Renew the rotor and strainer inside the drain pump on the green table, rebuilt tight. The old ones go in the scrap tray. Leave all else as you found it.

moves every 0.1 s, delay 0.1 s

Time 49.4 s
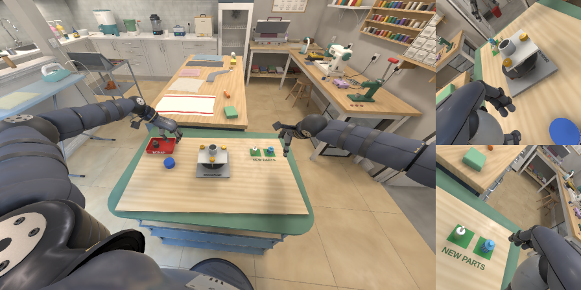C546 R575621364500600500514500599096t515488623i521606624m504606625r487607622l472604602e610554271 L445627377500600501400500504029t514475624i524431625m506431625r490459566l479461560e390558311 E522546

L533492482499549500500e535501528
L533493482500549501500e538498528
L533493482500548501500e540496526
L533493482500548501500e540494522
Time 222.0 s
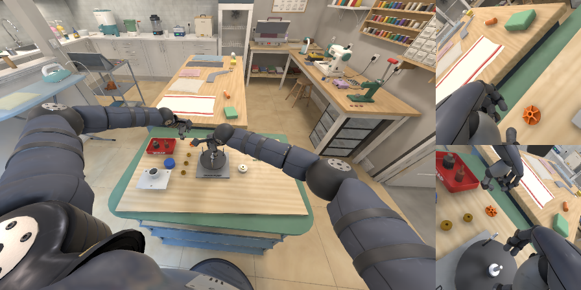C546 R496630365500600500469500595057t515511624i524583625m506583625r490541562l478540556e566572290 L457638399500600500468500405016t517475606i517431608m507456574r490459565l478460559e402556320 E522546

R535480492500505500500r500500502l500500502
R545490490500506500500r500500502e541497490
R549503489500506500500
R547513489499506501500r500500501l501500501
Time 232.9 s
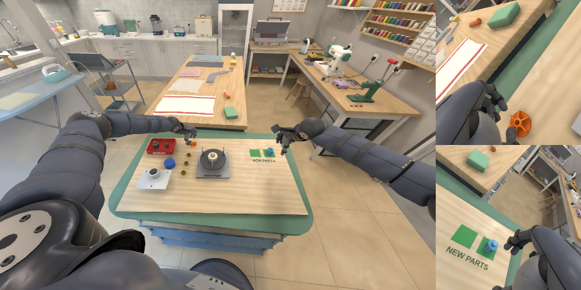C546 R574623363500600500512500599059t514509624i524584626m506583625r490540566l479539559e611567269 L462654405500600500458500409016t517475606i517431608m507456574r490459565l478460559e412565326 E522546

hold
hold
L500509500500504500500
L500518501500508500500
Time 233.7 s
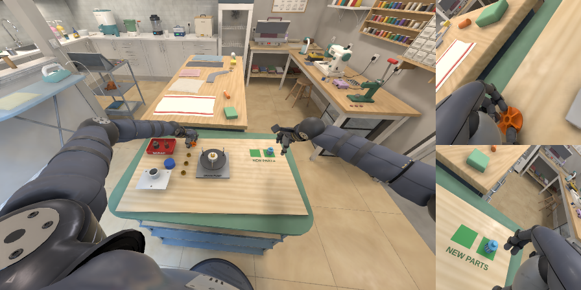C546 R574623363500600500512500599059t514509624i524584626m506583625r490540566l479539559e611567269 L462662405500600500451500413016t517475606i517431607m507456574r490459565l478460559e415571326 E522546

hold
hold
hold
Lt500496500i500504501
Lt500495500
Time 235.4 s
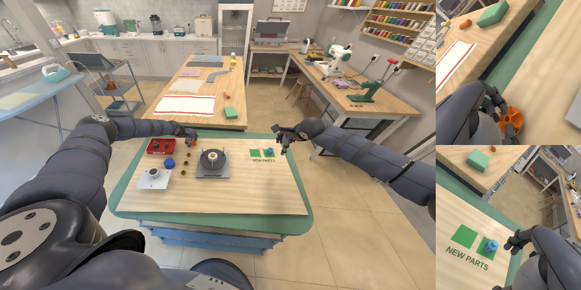C546 R574623363500600500512500599059t514509624i524584626m506583625r490540566l479539559e611567268 L462657404500600500452500413006t517469607i519440608m507456569r490459561l479460555e413567326 E522546

L511462486500499500500t503480488m500500497r500499497l500499498
L516462480500498500500t503482489i504517489m500500497l500499498
L521465475500497500500t502481489m500500497r500499497l500499498
L524468472499497500500t502479487i504519487m500500497l500499498
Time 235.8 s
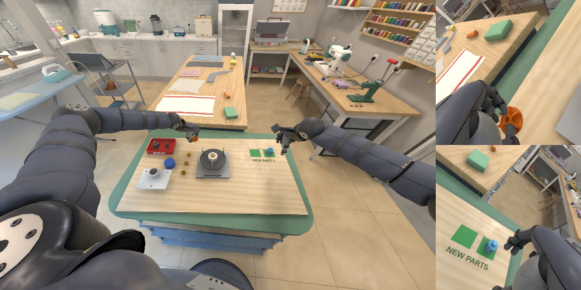C546 R574623364500600500512500599059t514509624i524584626m506583625r490540566l479539559e611567269 L467643398500600501453501412006t518469607i518440608m507456565r490459558l478459553e408559325 E522546

L525471470499497500500t503477485i505521485m500499498r500499498e492487496
L527475468500497500500e497489498
L528479467500497500500r499498499e500492500
L529484465499496500500e503496502
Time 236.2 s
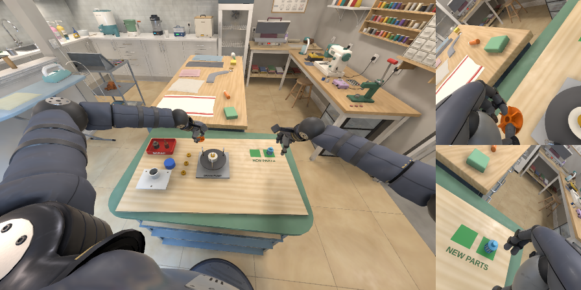C546 R574623364500600500512500599059t514509624i524584626m506583625r490540566l479539559e611567269 L480630382500600501458501409006t518469607i518440608m507455563r490458556l478458551e404553322 E522546

L530490465499496500500e508497505
L527500468499497500500e513501508
L523510473499498500500e515506509
L514519483e512508508
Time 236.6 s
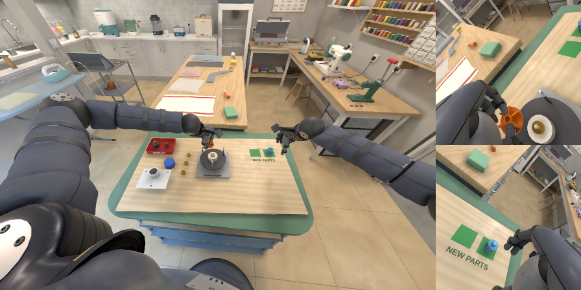C546 R574623364500600500512500599059t514509624i524584626m506583625r490540566l479539559e611567269 L492630368500600500463500407006t518469608i518440608m507455563r490457556l478458551e409553325 E522546

L506523492500499500500
L502514498
L500504500
Lt501481488i504518488m500499499l500500499
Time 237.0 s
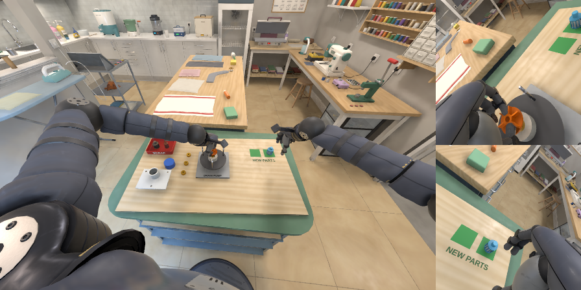C546 R574623363500600500512500599059t514509624i524584626m506583625r490540566l479539559e611567269 L494635366500600500464500407006t518469608i518440608m507455563r490457556l478458551e411556326 E522546

L500500499t500486491i503514492m500499498r500499499l500499499
L500501499t500490493i502511494
L499504499501500501500
L499507498501501503500m500500501r500501500l501501500
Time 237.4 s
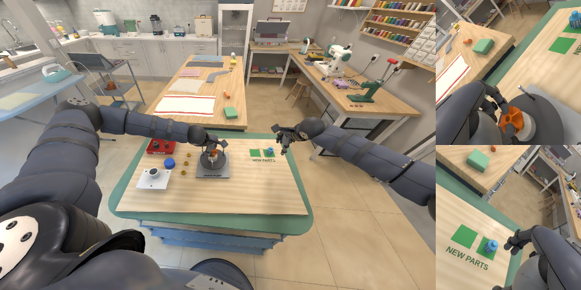C546 R574623364500600500512500599059t514509624i524584626m506583625r490540566l479539559e611567269 L493636366499600501464500407006t517468607i518439609m507454561r490456555l478457550e411556326 E522546

L500508498
L500507500501500501500
L500507500
L499510499t501488493i503514492r500500501
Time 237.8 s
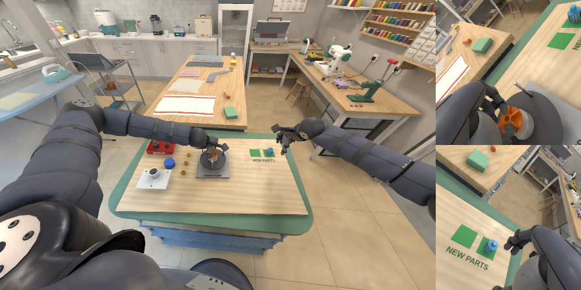C546 R574623364500600500512500599059t514509624i524584626m506583625r490540566l479539559e611567269 L493638366497600502463501407007t518468606i518439608m507454562r490457555l478458550e413558327 E522546

R500501501 L499513500t501486492i503516491
L499516500t501484491i503518490
L500516500t502482490i503519489
L500516500t503480488i501521487
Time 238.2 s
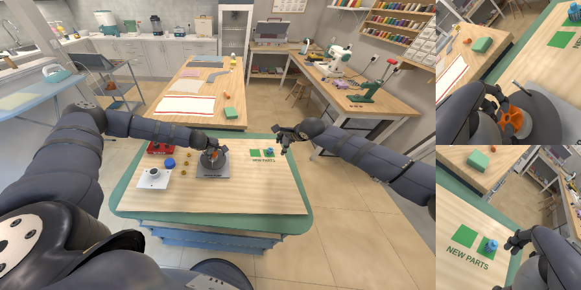C546 R574623364500600501512500599059t514509624i524584626m506583625r490540566l479539559e611567269 L493641366498600503463502407006t516468606i521439608m507454562r490457556l478458550e413559328 E522546

L498518499t504478487i502522486
L497520500
L497521500
hold
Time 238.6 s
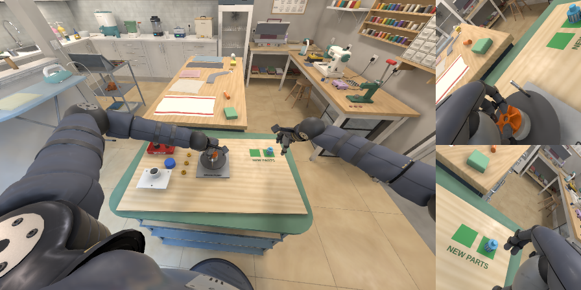C545 R574623364500600501512499599059t514509624i524584626m506583625r490540566l479539559e611567271 L494641368499600504463503407006t514468606i519439607m507454562r490457556l478458550e414560329 E522546

hold
L497520500
L497515500
L497510500
L497505500
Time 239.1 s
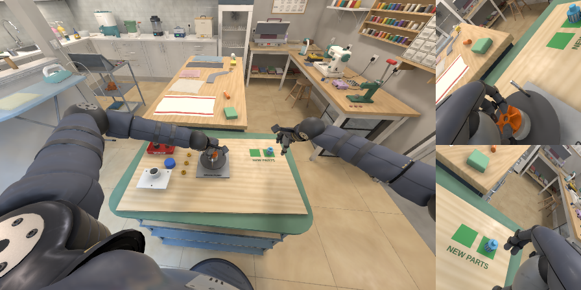C546 R574623364500600501512499599059t514509624i524584626m506583625r490540566l479539559e611567270 L494640367498600503463502407006t514468606i519439607m507454562r490457556l478458550e413560328 E522546

L497501500
R499500501 L497500500e499495500
hold
hold
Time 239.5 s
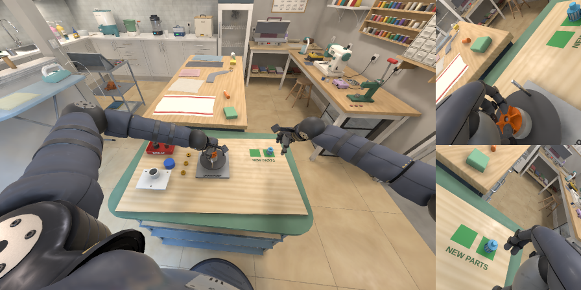C546 R574623364500600500512500599059t514509624i524584626m506583625r490540566l479539559e611567269 L493640366497600502463501407006t514468607i519439608m507454562r490457556l478458550e413558327 E522546

Lt505482489i503518489r500500499
Lt504487493i502513493
L499501500500501500500t501495498i500505498r500499500
L499501500500502500500t500501500i500499500r500500501
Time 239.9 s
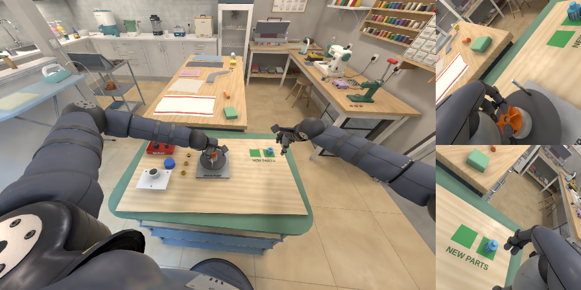C546 R574623364500600500512500599059t514509624i524584626m506583625r490540566l479539559e611567269 L493640366497600502463501407006t515468607i519439608m507454562r490457555l478458550e413558327 E522546

L500500500t500502500i500498500
Lt500504500i500496500
Lt500505501i500495500
L501499499t499513500i498486500m500501505r500500503l501502502
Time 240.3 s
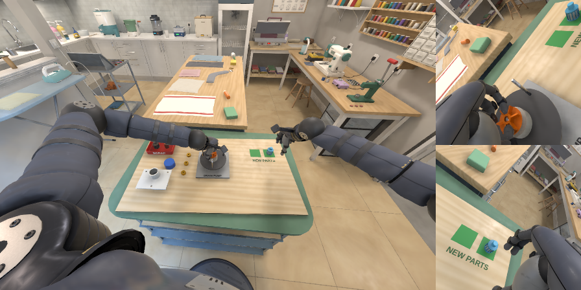C546 R574623364500600500512500599059t514509624i524584626m506583625r490540566l479539559e611567269 L493640366497600502462501408011t515472607i519436608m507454562r490457556l478458550e413558327 E522546

R501500500 L501498499t499514499i497484499m500501506r500500504l500502505
L501498500t501512499i498491500m500502508r500501504l500501504
L500497500t502503500i499498500m500501507r500504505l500501506
L500497500t502499500r500503504
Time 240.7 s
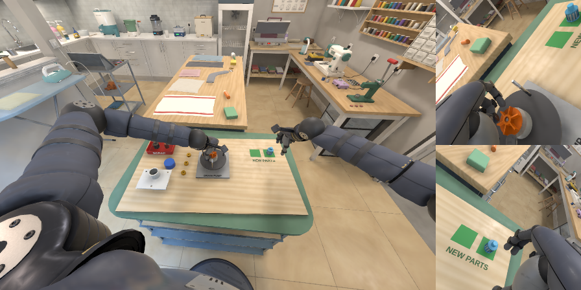C546 R574623364500600500512500599059t514509624i524584626m506583625r490540566l479539559e611567269 L493640366497600502462501408030t515485607i516423608m507457571r490459561l478461555e412558327 E522546

L500497500m500500503r500502503l501500504
L500496500r500500502l501500502
L500492500500499500500
L500489500500498500500r500499501
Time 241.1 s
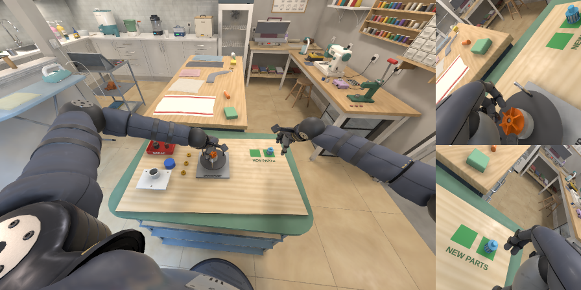C546 R574623364500600500512500599059t514509624i524584626m506583625r490540566l479539559e611567269 L493637366497600502462501407027t516483607i516424608m507457574r490461565l479461559e412557327 E522546

Lr500499501
hold
L500500499
hold
L500498500
L500489500
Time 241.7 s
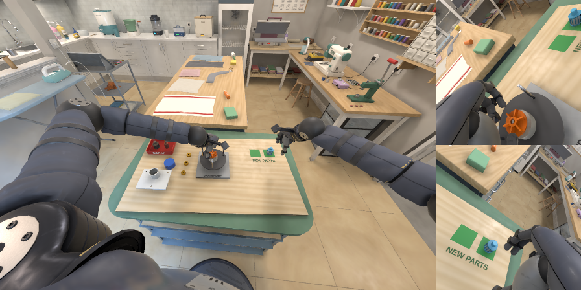C546 R574623364500600500512500599059t514509624i524584626m506583625r490540566l479539559e611567269 L493636365497600502463501407027t516483607i516424608m507457574r490460566l479461559e412556326 E522546

L500480500
L500478500
L499480500
L500488500
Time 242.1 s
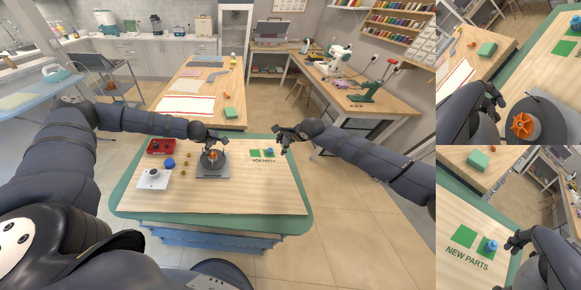C546 R574623364500600500512500599059t514509624i524584626m506583625r490540566l479539559e611567269 L493628366497600502463501407027t516483607i516424608m507457574r490460566l479461559e410553325 E522546

L500496500
L500500500
hold
hold
Lt501501504i500497506m499500505
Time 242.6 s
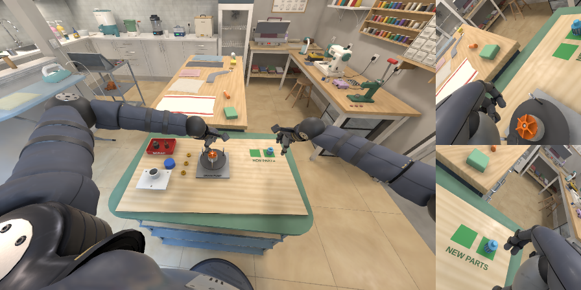C546 R574623364500600500512500599059t514509624i524584626m506583625r490540566l479539559e611567269 L493626366497600502463501407027t516483607i516424608m507457574r490460566l479461559e410552325 E522546

Lt502509512i501488514m498495523
Lt501519516i502477516m498471544
Lt498526512i504476509m501446544
Lt498521504m503448527
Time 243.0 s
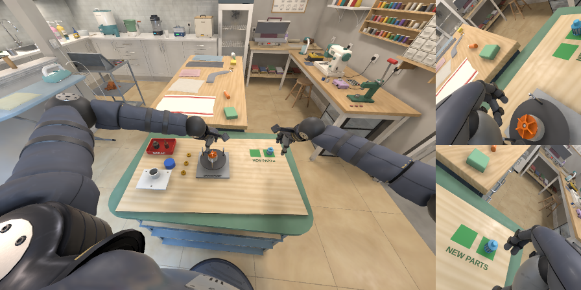C546 R574623364500600500512500599059t514509624i524584626m506583625r490540566l479539559e611567269 L493626366497600502463501407070t517501623i519400625m506432618r490460566l479461559e410552325 E522546

Lt499510500i504497500m501463507
Lt499504499i502498500m500483500
Li503499500
hold
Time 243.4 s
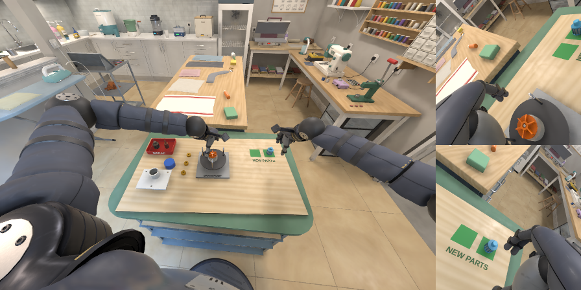C546 R574623364500600500512500599059t514509624i524584626m506583625r490540566l479539559e611567269 L493626366497600502463501407096t515512623i522394624m506394625r490460566l479461559e410552325 E522546

hold
hold
L489497496500498500500t500490501i500509501m500505500
L476496491500496500500t500483501i500516501m500512500
R499499499 L463498486500495499500i500514501m500512500
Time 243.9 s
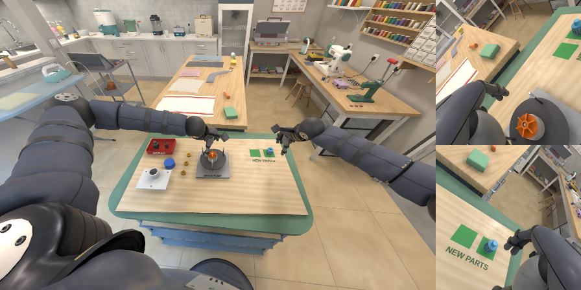C546 R574624364500600500512500599059t514509624i524584626m506583625r490540566l479539559e610567269 L490625364497600502465501406094t515507624i524400625m506397625r490460566l479461559e405552322 E522546

L454502482499494499500t500487500i500512500m500512500
L450505481499493499500i500505500m500512500
L450507481499492500500t500495500i500504500m500505500
L451508482500493500500i500503500m500505500
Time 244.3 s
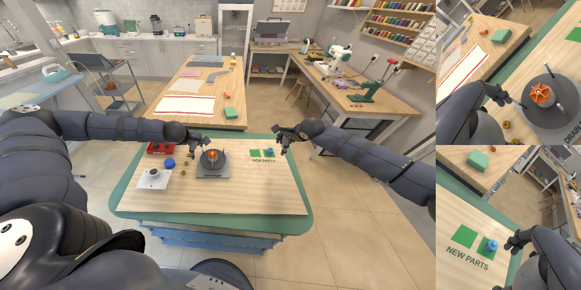C546 R574623363500600500512500599059t514509624i524584626m506583625r490540566l479539559e611567269 L470626357499600501474500403063t515491624i524414625m506413625r490460566l479461559e388555308 E522546

L451508482500493500500t500495500i500502500m500501500
L450509481499493500500t501485499i500506500m500506499r500500498l500499498e469508451
L450510481499493499500t500496500i500502500m500502500r499500500l500499500e473508448
L451510482500492499500t500504500i501500500r500500501l500500501e478505447
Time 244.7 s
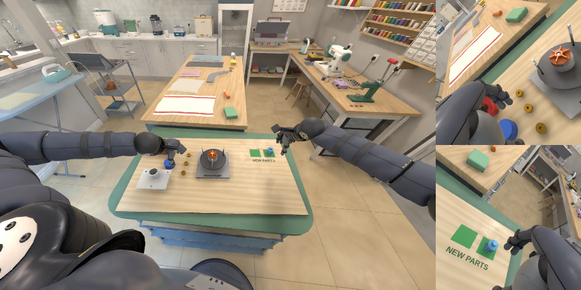C546 R574622363500600500512500599059t514509624i524584626m506583625r490540566l479539559e611567269 L448629349499600500485500401050t516482624i524418626m506417625r490460565l479461558e374557286 E522546

L453510482500493500500i500498500e483503449
L461511485500494500500
L470510489500496500500
L484506494499498500500
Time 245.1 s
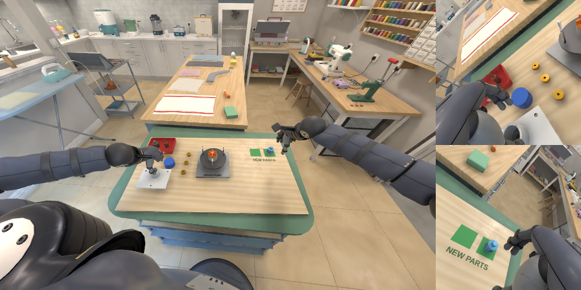C546 R574622364500600500512500599059t514509624i524584626m506583625r490540566l479539559e611566269 L429633342500600500495500400057t515489624i524417626m506417625r490460566l479461560e369557268 E522546

L495502498
hold
hold
L501507501
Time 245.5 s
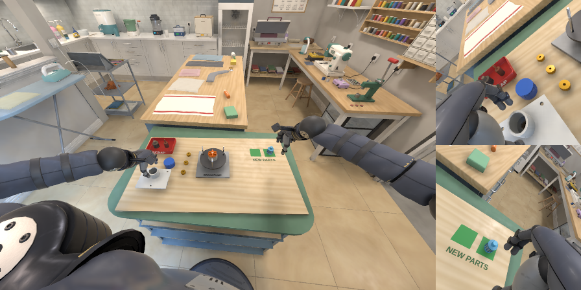C546 R574622363500600500512500599059t514509624i524584626m506583625r490540566l479539559e611566269 L426634341500600500496500400057t515489624i524417626m506417625r490460566l479461560e368557266 E522546

L501514502
L500516501
L500514500
L500511500
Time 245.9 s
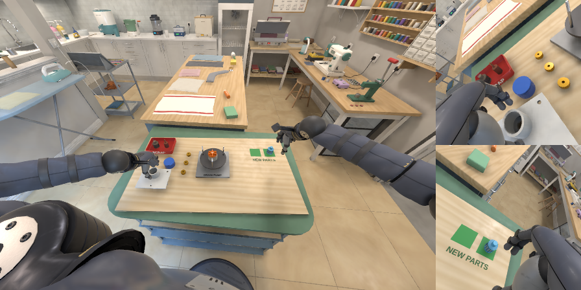C546 R574622363500600500512500599059t514509624i524584626m506583625r490540566l479539559e611566269 L427639342500600500496500400057t515489624i524417626m506417625r490460566l479461560e369557270 E522546

L500509500
L501505499
hold
L500500500
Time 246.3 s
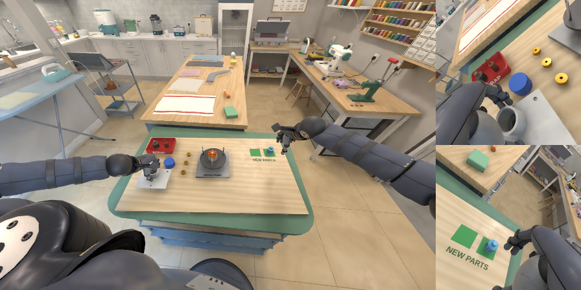C546 R574622363500600500512500599059t514509624i524584626m506583625r490540566l479539559e611566269 L427643341500600500496500400057t515489624i524417626m506417625r490460566l479461560e369557272 E522546

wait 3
Lt500490500i500508500m500508500
Lt500488500i500512500m500512500
Lt500489500i500511500m500512500
Lt500493499i500502499m500502499r500500499l500500499
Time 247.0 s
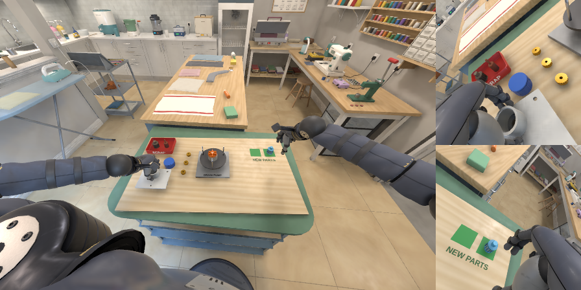C546 R574622363500600500512500599059t514509624i524584626m506583625r490540566l479539559e611566269 L427643341500600500496500400041t515481624i524426626m506425625r490460566l479461560e369557272 E522546

Lt501483497i499505499m500504498r500500497l500500497
Lt502472492i499511497m500510496l501500497
L501494500t503472492i499514497m500513496r500500497
L504485501t503471491i498518496m500516495r500500497l501499497
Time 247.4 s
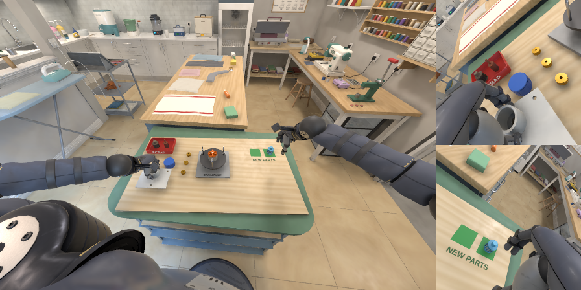C546 R574622363500600500512500599059t514509624i524584626m506583625r490540566l479539559e611566269 L427643341500600500496500400037t515477624i524425625m506425625r490460564l479461557e369557272 E522546

L512478504m500517495
L524474509500499500500r500500497
L535473513m499515495r500500497l500500498
L541473515
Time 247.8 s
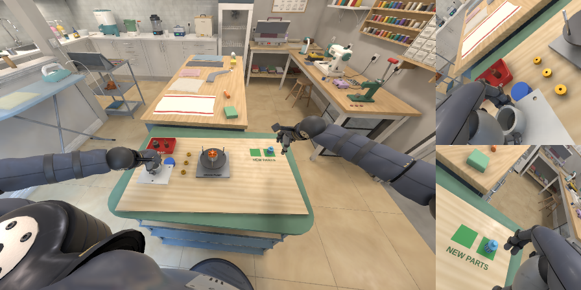C546 R574622364500600500512500599059t514509624i524584626m506583625r490540566l479539559e611566269 L434633344500600500497500400036t515478624i524427625m507426625r491460560l479460555e371557279 E522546

L543474516t503471491i499515497m499514496r500499497l500500498
L544476515
L544477515
L544478515t503473492i498514497m500513496r499499499l500499499
